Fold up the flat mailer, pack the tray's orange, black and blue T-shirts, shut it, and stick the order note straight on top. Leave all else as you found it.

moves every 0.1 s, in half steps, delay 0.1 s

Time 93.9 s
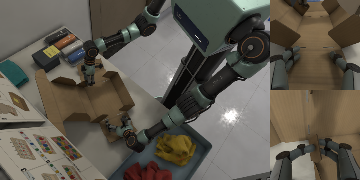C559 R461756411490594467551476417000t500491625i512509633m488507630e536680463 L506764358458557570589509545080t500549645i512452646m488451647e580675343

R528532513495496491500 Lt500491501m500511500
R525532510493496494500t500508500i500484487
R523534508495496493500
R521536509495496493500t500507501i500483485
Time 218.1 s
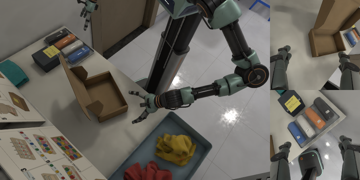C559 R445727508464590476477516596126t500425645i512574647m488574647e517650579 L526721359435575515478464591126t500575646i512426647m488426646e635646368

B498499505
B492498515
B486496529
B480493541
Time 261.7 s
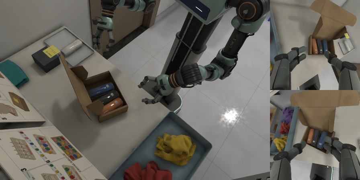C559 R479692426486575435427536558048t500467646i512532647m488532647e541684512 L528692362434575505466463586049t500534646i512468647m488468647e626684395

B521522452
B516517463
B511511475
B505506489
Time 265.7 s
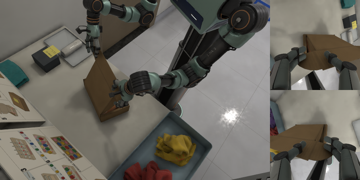C559 R470700423501591458449537578048t500467646i512532647m488532647e533681483 L503700362465591524463463585049t500534646i512468647m488468647e587680384

R524516512501500497500 L524516512501500497500
R548532524503500497500 L548534524502500495500
R562542532503500497500 L562542532502500495500
R561544530502500495500 L560544533502500495500
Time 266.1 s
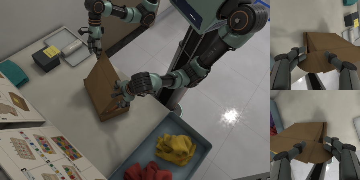C559 R476705426502591459450536579048t500467646i512532647m488532647e541683487 L508705365467591525462463585049t500534646i512468647m488468647e594682388

R556550528502500493500 L554550528504500494500
R548556524503500492500 L546556525503500492500
R541560523505500492500 L542560520505502492500
R538562520503500490500m500501500 L540562519506500493500m500499500
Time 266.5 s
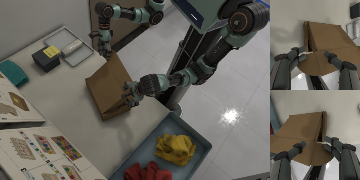C559 R487716432507592461452537579048t500467646i512532647m488532647e551685492 L519716371471592527461463584049t500534646i512468647m488468647e603684394

R535564519501500491500 L537564518506500493500
R532560517501500491500 L532560517506500493500
R522538513 L521538511
R510514505
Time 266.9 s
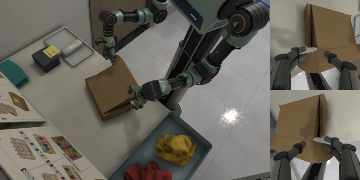C559 R494729436513592462454539580048t500467646i512532647m488532646e555685496 L526729374476592531459461583049t500534646i512468647m488468647e609685395

L503500501
hold
L503496501
L509484507502500499500
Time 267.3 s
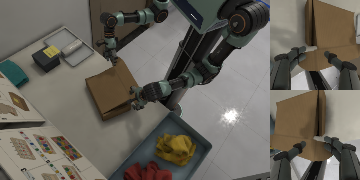C559 R494730436513592462454539580048t500467646i512532647m488532646e556685496 L527730374476592531459461582049t500534646i512468647m488468646e610685395

L520476512505500496500
L527488515505500496500
L531512514505500496500
L521532511
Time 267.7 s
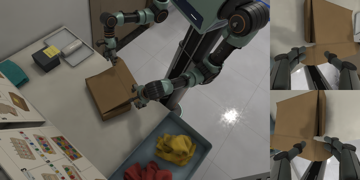C559 R494730436513592462454539580048t500467646i512532647m488532646e556685496 L530727377478592534458460582049t500534646i512468647m488467647e612685396

R505500502 L510542505504500499500
R519510510500500496500 L506548504506500498500
R535524519501500491500 L505546502505500496500m500501500
R533540519500500489500 L503528501
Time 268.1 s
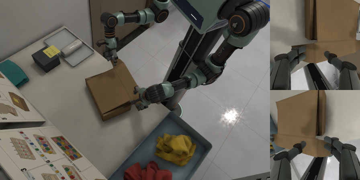C559 R496731437515592463455540580048t500467646i512532647m488532646e558685498 L533737378480591537457458580049t500534646i512468647m488468646e614685395

R522548513500500489500
R509534507
Lm500500501
hold
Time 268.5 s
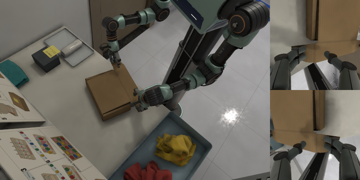C559 R500739439520591463457542580048t500467646i512532647m488532646e558685500 L533739378480591537457458580048t500534646i512468647m488468646e614685395

R502498499 Lm500499500
hold
hold
hold
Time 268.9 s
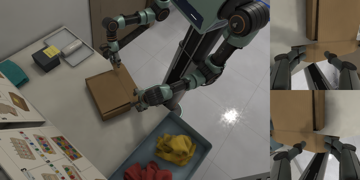C559 R500739439520591463457542580048t500467646i512532647m488532646e558685500 L533739378480591537457458580048t500534646i512468647m488468647e614685395

R502498499
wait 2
R503498501
hold
R501506504495500498500 L504506499506500504500
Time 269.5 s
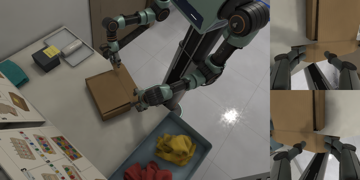C559 R501739439520591463457542580048t500467646i512532647m488532646e558685500 L533739378480591537457458580049t500534646i512468647m488468646e614685395

R500520506486500492500 L507520495514500508500
R500530511479500489500 L510530492521500511500
R499532513476500488500 L509530490522500513500
R498528511482500492500 L506528493517500511500
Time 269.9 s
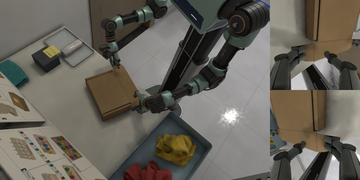C559 R500744441526583451461555574048t500467646i512532646m488532646e554684508 L534744377474583549460445573048t500534646i512469647m488468646e618684387

R501524504 L503524501508500505500
R504522499497500499500 L500522504i500498500
R505522496 L500522506i500497500
R504520494494500496500i500503500 L500522506508500503500
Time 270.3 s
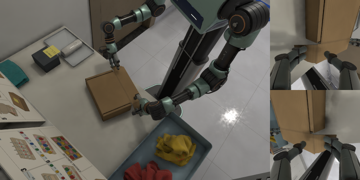C559 R501749441528581448462559571047t500467646i512531646m488532646e552684508 L534749377472581552462441571048t500534646i512470646m488468646e617684386

R504520494482500492500 L498520505519500510500i500496500
R503518497474500489500i500503501 L499516503524500512500
R502512499473500487500 L499512503525500514500i500497501
R502508499475500486500 L501508504525500514500i500499501
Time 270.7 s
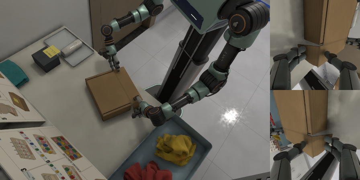C559 R501753439534570437467572562049t500467646i512534647m488533646e548684510 L533753378467570563467428562050t500534646i512466646m488468646e616684381

R502506499475500486500 L501508504527500513500i500501500
R502504499479500491500 L501504502519500510500i500502500
R502502499490500495500i500499500 L501502502510500505500i500502500
Li500502500
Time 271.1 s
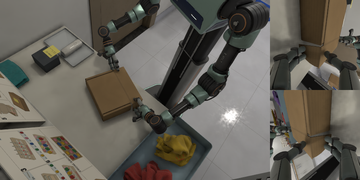C559 R501754439538558428473581551049t500467646i512534647m488533646e543683510 L533754379462558572472419551050t500534646i512467647m488468646e613683377

hold
Ri500498500
hold
Ri500498499
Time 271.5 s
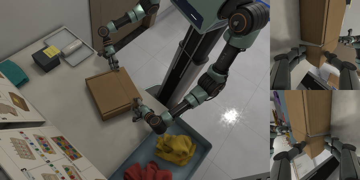C559 R501754439538558429473581552049t500467646i512533647m488533646e543683510 L533754379462558572472419551049t500534646i512468647m488468646e613683377

R502498499497500499500 L501498502501500502500i500501500
R503502501486500492500 L501502504512500508500i500501500
R504506500476500488500 L500508506524500512500
R505510496487500494500 L497510508513500506500
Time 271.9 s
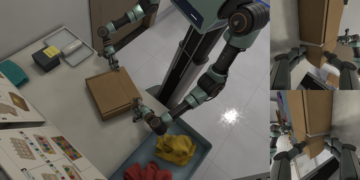C559 R502754439541550424477587544048t500467646i512531646m488533646e540683509 L533755380459550577476413544049t500534646i512468647m488468646e610682375

R505512492505500502500 L493510509495500498500
R508510493510500505500i500500501 L497510510490500495500
R507508497 L503508507
R507508495i500500501 L503508507
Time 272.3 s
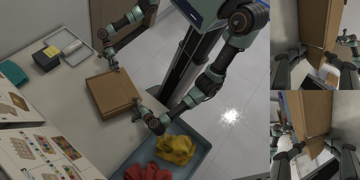C559 R502756438540553425475585547050t500465646i512532647m488533646e541683507 L532756381460552575475415546050t500535646i512468647m488468646e609683377

R504506494 L498506507t500498499
R503504492 L496504506t500497499
R504502494t500503500 L497502508i500499500
R504502494 Lt500496500i500503500m500503500
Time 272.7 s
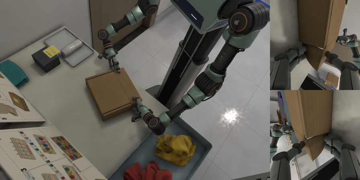C559 R503757437540553425475585546051t500465646i512532647m488533646e541683507 L532757382460552575475415546051t500535645i512468646m488467646e609683377

Rt500504499 Lt500494499i500505499m500504499
R502502499 L503502501
R501502502t500504499i500500499 L502502499t500494500
R500504504t500505500 L503504497t500495500m500502500
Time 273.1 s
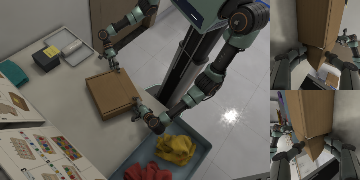C559 R503757436540552425475585546051t500465645i512532647m488533646e541683506 L532757382460552575475415546047t500535645i512471646m488470646e609683377

R500504506 L505504496
R498502507i500497500m500497500 L505504496
R498502507t500507499i500495500m500496500 L507502495
R498502507 L506502493
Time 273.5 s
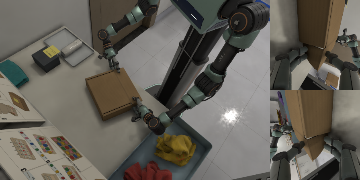C559 R502757437540552425475585546050t500464646i512531646m488531646e540683507 L532757381460552575475415546047t500536646i512472646m488472646e609683377

R499502509 L506502493t500495499i500499500m500499500
Ri500499500 L506502493t500496500i500499501
Ri500499500 Li500498501m500498501
Lt500496500i500496501m500496501
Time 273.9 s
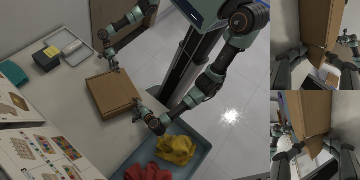C559 R502757438540552425475585546048t500464646i512528646m488529646e540683507 L533757381460552575475415546050t500537646i512471646m488470646e609683376

Rt500505499i500501500
Rt500504499m500502500 Lt500494499m500498500
R501504504503500501500t500503499i500502500 L502504499497500499500
R501506504503500503500 L502506499495500498500t500493499
R501508502505502502500t500504500i500503500m500502500 L504508499494500496500t500492499
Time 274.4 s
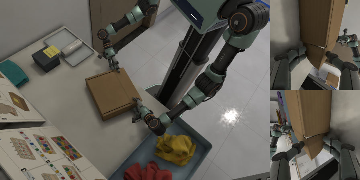C559 R502757438540553426475585547051t500462645i512530646m488530646e541683507 L532757381460553575475415547053t500538646i512468647m488468647e609683376

R501508502505502502500t500506500i500503500 L504510499494500496500t500491499
R501508502505500502500t500507500 Lt500490499
Rt500509499 Lt500488499
R499506498t500510499 Lt500487499
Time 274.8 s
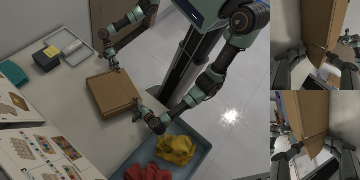C559 R502758438539555426474583549054t500461646i512533646m488532646e541683507 L533757381461555574475416548053t500538646i512468647m488468647e609683377

Rt500512499
Rt500512499 Lt500486498
Rt500513499 Lt500485498
Rt500514499i500499501 Lt500485498
R500506496t500515499 L497508499497498497500t500484498
R502504493504502500500t500515498 L496506501494498496500
R503504492507502502500t500515498i500498500 L495504504t500484497
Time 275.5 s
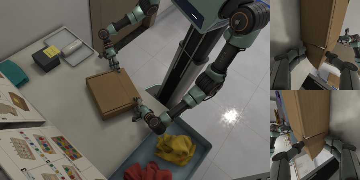C559 R503757438539555426473583549052t500464646i512534647m488533647e542683507 L533757381461555574475417549050t500535646i512468647m488468647e610683377

R503504490t500515498 L494506507494500496500t500484497
R502504489507500502500i500497499 L494506507
R504504488 L492506507496498495500
R502506489t500511498i500496499 L492508507496498495500t500489498
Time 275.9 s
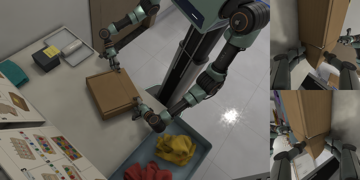C559 R503756437538558428472582550048t500469645i512534647m488534647e543683507 L533756382462557573474418551046t500530644i512466647m488467647e611683379

Ri500495499 Lt500491499
R499510492500502506500t500508499m500497500 L494512500494500502500i500502500
R499512492498502511500t500507499i500494499m500496500 L494514500492498507500t500494500m500502500
R497512493496502512500i500494499 L494514500491498510500
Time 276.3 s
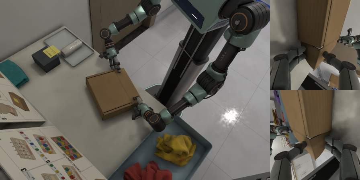C559 R504756437536558427470581550047t500470645i512534647m488534647e544684508 L532756382460558571476418552045t500528644i512467647m488467647e611683379

R495510493494500513500t500506500m500496500 L496512500492498512500t500496501i500502500
R496510495495500515500t500504500i500496500 L493510498490500513500t500496501
R497508497494500513500t500503500 L495508498492500512500t500498501
R499504496497502508500t500502499 L498506501494500507500t500499501
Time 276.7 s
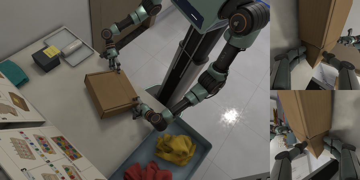C559 R502758436530558424461580545043t500471645i512531646m488532647e547684509 L531758381454557568484420557043t500528645i512468647m488468647e614684381

Rt500501500m500498499 Lt500501500
R501502497t500501500i500498500 Lt500501500
Rt500499500 Lt500501500m500499500
R500500500i500499500m500499500 L500498500500500500500t500501500i500500499
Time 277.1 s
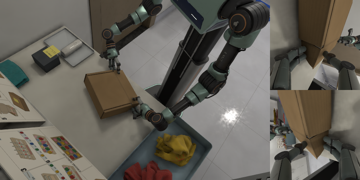C559 R502758436529558424461580545043t500470645i512530646m488531646e547684509 L531758381454558567485420558045t500530646i512468647m488468647e615684381

Rt500499500 Lt500502500
Rt500499500m500501500
Ri500501500m500502500 Lt500501500
hold
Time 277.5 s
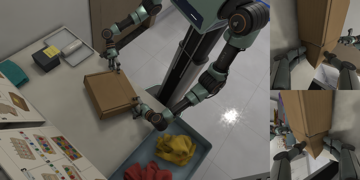C559 R502758436529558424461580545046t500467645i512530646m488531646e547684509 L531758381454558567485420558048t500533646i512468646m488467647e615684381

Li500500501
Rt500500501i500501500 L503502501
R505504502501500502500i500501500 L501504504
L502506506498500501500t500500499
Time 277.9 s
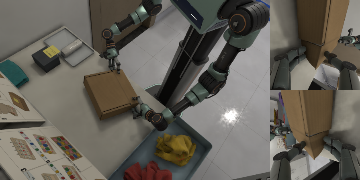C559 R502758436529558424461580545048t500467646i512531646m488532646e547684509 L531758381454558567485420558049t500534646i512468647m488467647e615684381

R505504502t500501500i500501501
L500502504
hold
Rt500502499 Li500499500
